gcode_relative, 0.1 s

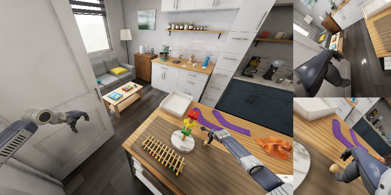R 538 -498 975, -1 0 -100, 83 -56 -1, 53, tips 15 13 124, 24 81 125, 6 81 126, -10 40 66, -21 39 60. L 496 400 1212, 2 3 -100, -98 20 -1, 74, tips 15 -2 124, 24 -91 125, 7 -91 126, -10 -40 66, -21 -39 60. Base. Head 0 37. Camera 120 0 1711, 79 0 -61, 0 -100 0

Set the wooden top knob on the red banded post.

T1 G91 G1 X0.1 Y-1.9 Z-6.4 A0.0 B-0.2 C-0.7 S52.4
T2 G91 G1 X0.0 Y0.0 Z0.0 A0.0 B0.0 C0.0 S73.9
